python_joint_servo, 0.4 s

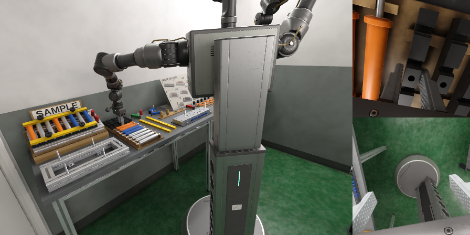R joints 170 34 -146 144 -44 38 -138, 316 -283 423, 0 0 -100, -62 -78 0, 110. L joints 84 70 -124 75 -52 8 48, 406 643 34, 0 0 -100, 76 65 -1, 25. Torso joints 805. Base. Camera -780 267 525, 93 -2 -38, -5 -100 -7
right.servo_j([2.962, 0.589, -2.544, 2.512, -0.771, 0.656, -2.408])
right.gripper.move(0.110)
left.servo_j([1.472, 1.228, -2.162, 1.305, -0.901, 0.139, 0.842])
left.gripper.move(0.025)
torso.move(0.805)
base.move(0.000, 0.000, 0.000)

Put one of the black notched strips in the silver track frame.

left.servo_j([1.485, 1.235, -2.160, 1.312, -0.915, 0.137, 0.839])
left.gripper.move(0.015)
